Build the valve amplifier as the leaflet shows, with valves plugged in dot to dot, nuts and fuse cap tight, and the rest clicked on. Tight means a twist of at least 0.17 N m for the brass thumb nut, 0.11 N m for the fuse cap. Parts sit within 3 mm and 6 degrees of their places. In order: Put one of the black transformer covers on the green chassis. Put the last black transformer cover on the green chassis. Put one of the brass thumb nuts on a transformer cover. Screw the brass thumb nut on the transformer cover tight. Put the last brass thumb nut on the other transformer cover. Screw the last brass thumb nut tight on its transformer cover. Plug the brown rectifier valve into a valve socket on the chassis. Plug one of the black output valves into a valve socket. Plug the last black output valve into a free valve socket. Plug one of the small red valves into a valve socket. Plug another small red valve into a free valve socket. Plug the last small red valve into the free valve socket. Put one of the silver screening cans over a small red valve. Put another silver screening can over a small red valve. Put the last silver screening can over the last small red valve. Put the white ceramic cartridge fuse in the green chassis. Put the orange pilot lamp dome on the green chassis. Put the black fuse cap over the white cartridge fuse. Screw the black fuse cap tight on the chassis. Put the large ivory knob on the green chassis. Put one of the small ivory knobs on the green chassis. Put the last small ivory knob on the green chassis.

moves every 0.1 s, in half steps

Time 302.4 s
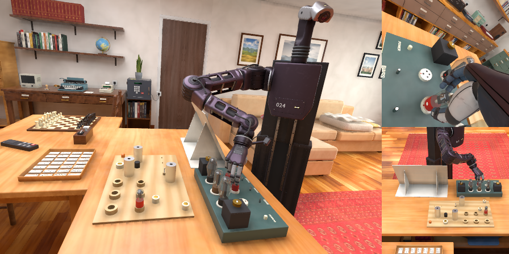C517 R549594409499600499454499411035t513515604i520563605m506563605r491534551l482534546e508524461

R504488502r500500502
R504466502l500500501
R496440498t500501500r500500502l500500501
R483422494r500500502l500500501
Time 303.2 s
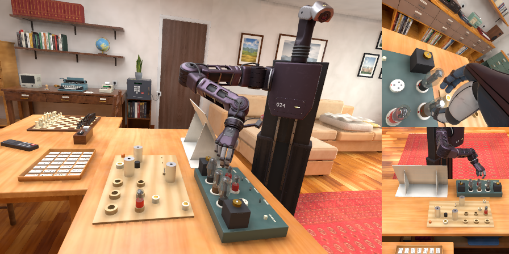C517 R538577405499600499454499411035t513516604i520563605m506563605r491534555l482533549e503510471

R399512472
R399516472l501500501
R399516472
R400516473501502501500
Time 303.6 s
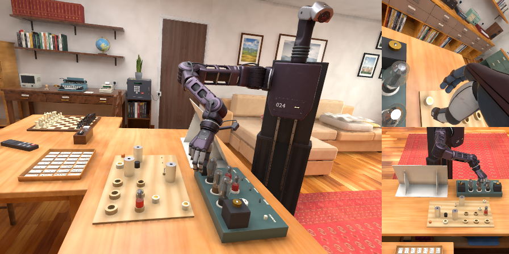C517 R517580399500600499454499411035t513516604i520563605m506563605r491534556l482533550e502510478

R402516472e500494489
R402516472
R403516473
R405518475500500500500
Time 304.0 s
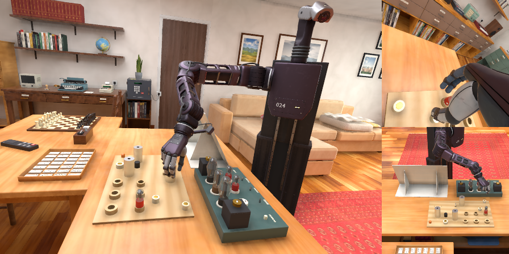C517 R493583392500600500453500412035t513516604i520563605m506563605r492534556l482533550e502509475

R414518476
R426518479
R441520484500502500500
R461518490
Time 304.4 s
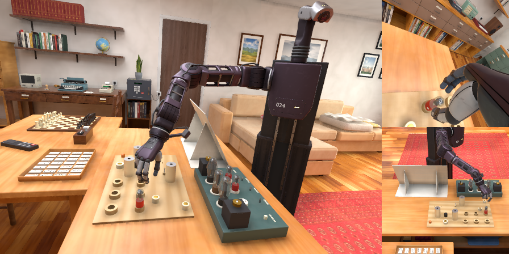C517 R476587387501600500453501412035t513516604i520563605m506563605r492534556l482533550e504512468

R478516494
R489512497
R497506500
hold
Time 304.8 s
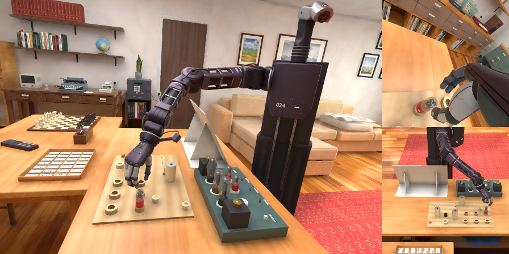C517 R470589386501600500453501412035t513516604i520563605m506563605r492534556l482533550e506516464

hold
hold
R513514507500490503500
R514530509498484504500
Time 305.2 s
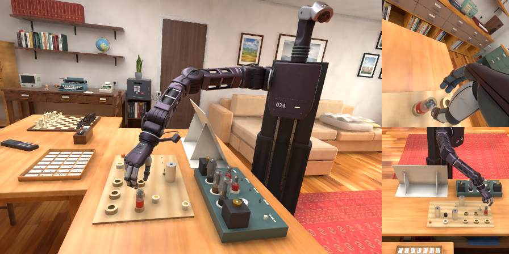C517 R470590385500600500455500411035t513516604i520563605m506563605r492534556l482533550e506517464

R514544509500486503500
R514544506t500504500i500495500m500496500
R514534506
R515518505t500504500i500495500m500496500
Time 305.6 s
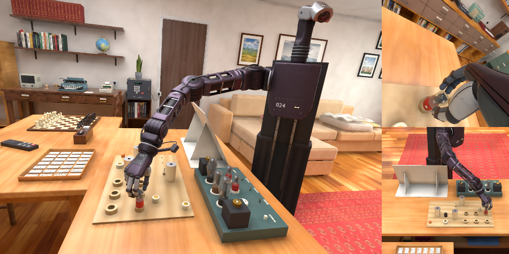C517 R470599386500600500460500408031t513518604i520560605m506561605r492534556l482533550e508524462

R514504506t500503500i500495500m500496500
Rt500503500i500495500m500496500
Rt500503500i500495500m500496500
Rt500503500i500495500m500496500
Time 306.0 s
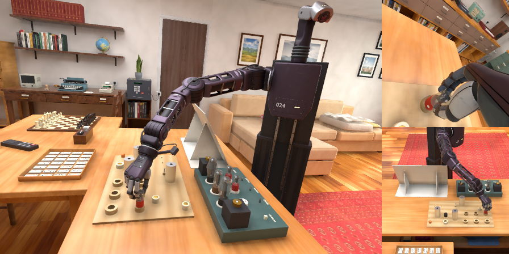C517 R470601386500600500460500408021t513521604i520554605m506556605r492534556l482533550e508525462

Rt500499500i500499500m500496500
Rm500495500
Rt500505499i500496499m500499499
Rt501513497i499493498m499498498r500500498l500500498
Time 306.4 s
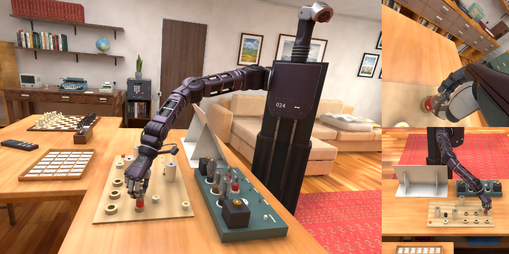C517 R470601386500600500460500408020t513520604i520552605m506553605r492534556l482533550e508525462

hold
Rt501512497m500496499r500500497l500500498
Rt502512497i499493498m500495499l500500498
Rr500500498
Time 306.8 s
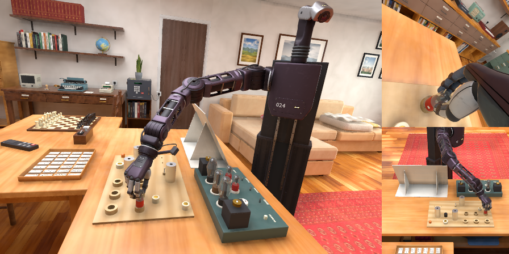C517 R470601386500600500460500408017t512523604i520552605m505553605r492534553l482533547e508525462

Rr500500498l501500498
R514492506t501513497i498492498r500500498
hold
Ri498492497r500500498l500500498
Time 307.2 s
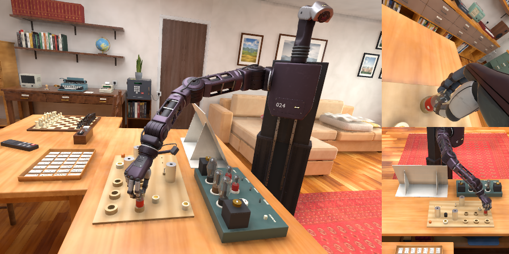C517 R470601386500600500460500408017t512523604i520552606m505553605r492533551l483533546e508525462

R513494507i499491497m500495498r500500498
Rt502514496r500501498
Rm500494497l500501499
R514490506t502515496r500501499
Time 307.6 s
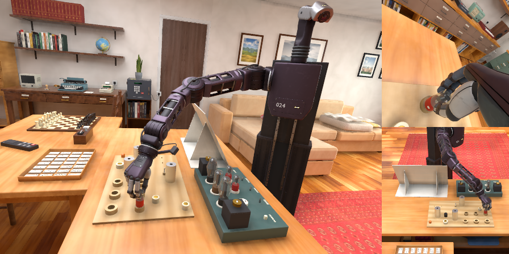C517 R470600386500600500460500408017t512523604i521551606m505553605r492534548l482534544e508525462

R514484506i498491497r500501499
R514474506l500501499
R513468507t502516495r500501499
R513456507
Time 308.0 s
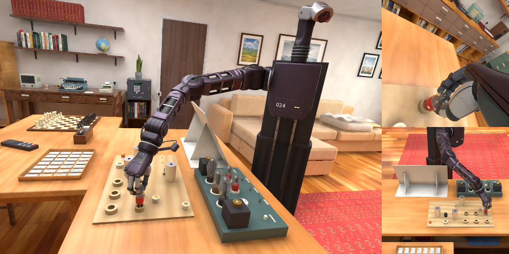C517 R470598386500600500460500408017t512523604i520551606m505553605r492535548l482535543e507522463

R514444506r499501499e496476504
R520426509499498501500t502517495i498490496e490460512
R531412512500494500500m500493497
R550412524501492501500
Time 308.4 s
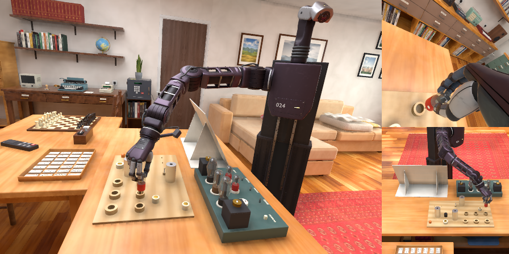C517 R472584387499600499462499408016t512523604i520551605m505553605r491536547l482535542e504512468

R577428535501494501500
R598452542
R608468541
R612478537
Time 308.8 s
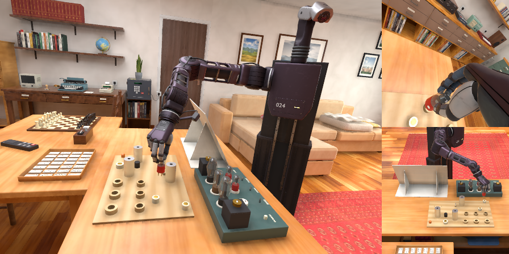C517 R487572393498600499464498407016t512523604i520551605m505553605r491536547l482535542e502504480

R614480533501504499500
R618482526501508499500
R618480518501510499500e502494487
R619482509501512499500e505486468
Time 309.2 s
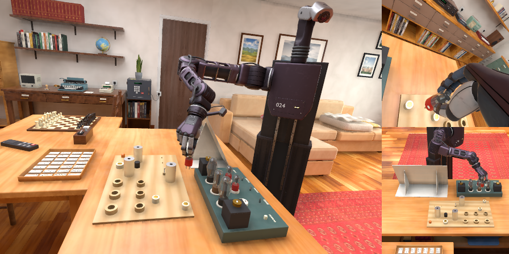C517 R509568399498600499460498408016t512523604i520551605m505553605r491536547l482535542e501503483

R620480502501516499500
R618480496503518500500
R618478488503522500500e522484416
R617484481501524499500e538468398
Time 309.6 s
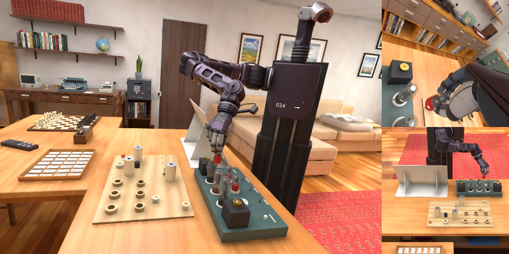C517 R532563398498600500448499414016t512523604i520551605m505553605r491536547l482535542e505499468

R615492476501526499500e558446387
R603518477501530499500t503517495e570452387
R576556481500534500500e572480399
R547584489500534500500e565506417
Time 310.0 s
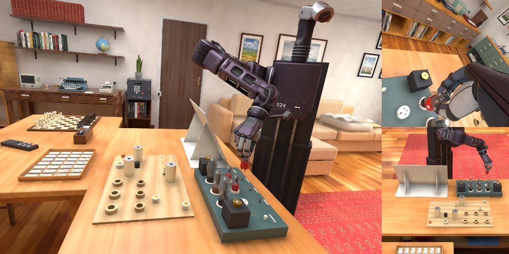C517 R551566393499600500432499427016t513523604i520551605m505553605r491536547l482535542e520491443

R521592496500534500500e551520438
R507578502500528500500e534526460
R503560503500522500500e513532479
R504542502500514500500e502532493
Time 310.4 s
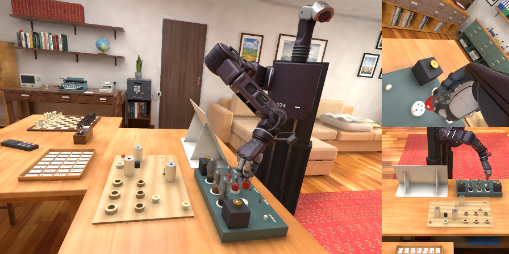C517 R553582393499600500419499441016t513523604i520551605m505553604r491536547l482535542e530496432

R504530502500508500500
R504520502
hold
hold
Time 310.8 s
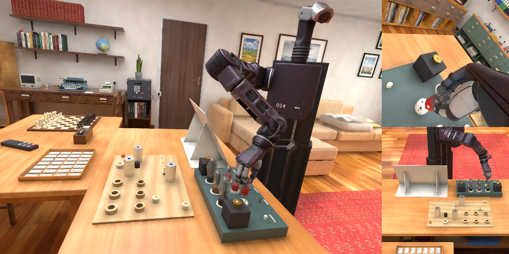C517 R553586393499600501417499444016t513523604i520551605m505553604r491536547l482535542e531499431

hold
Rm500494498
hold
R503502500
hold
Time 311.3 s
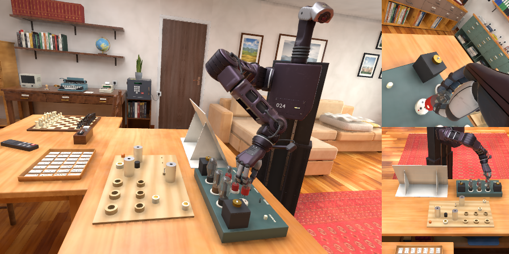C517 R553586392499600500417499444017t513523604i520552605m506553605r491536547l482535542e531499431

hold
R504502502
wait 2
R503506500500500497500
R500510500500498494500
R500514500500498494500
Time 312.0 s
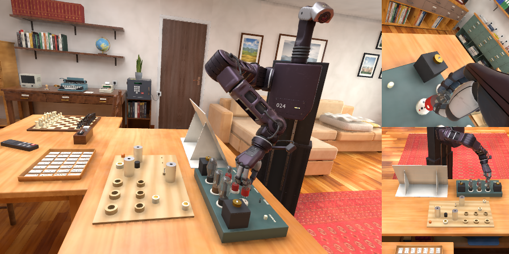C517 R553588392501600501417501444017t513523604i520552605m506553605r491536547l482535542e530500431

R500514500
R503514500
R504512502
R504512502
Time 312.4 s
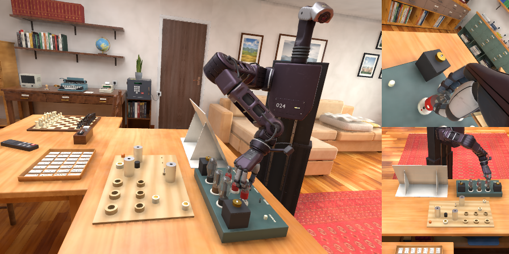C517 R553590392502600501418502443017t513523604i520552605m506553605r491536547l482535542e529502431

R504512502
hold
hold
hold
R503510503t504525490i497485494m499490496
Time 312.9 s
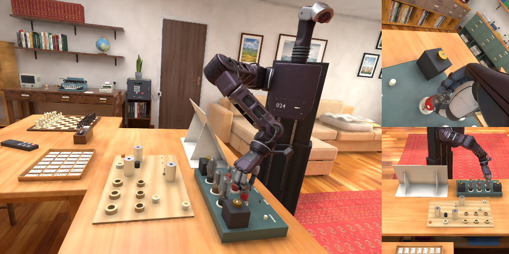C517 R553591392502600501418502443017t513523604i520552605m506553605r491536547l482535542e530503431

R503516503t504530487i497483493m499488494
R504520502t504531486i496482493m499486494
R503522500
R504524502
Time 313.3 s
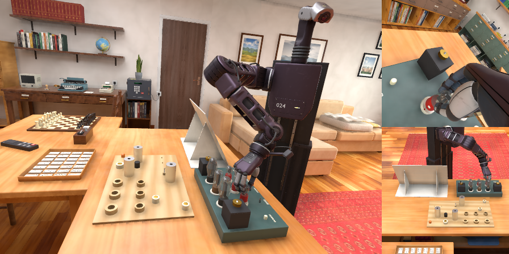C517 R553593392502600500418501443016t512524604i518552605m505553605r491536547l482535542e530505431

R503526503
R501524504
hold
hold
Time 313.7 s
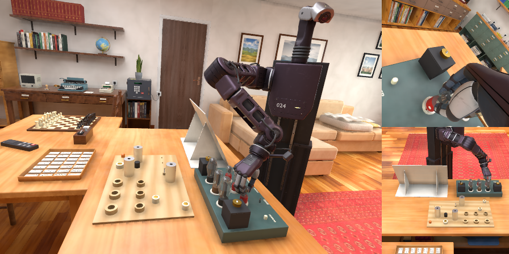C517 R553594392502600500418501443016t512523604i516551605m505552604r491536547l482535542e530506431

R503506506e493498507
R503496506e491490508
R503494506e490492510
Re484492512
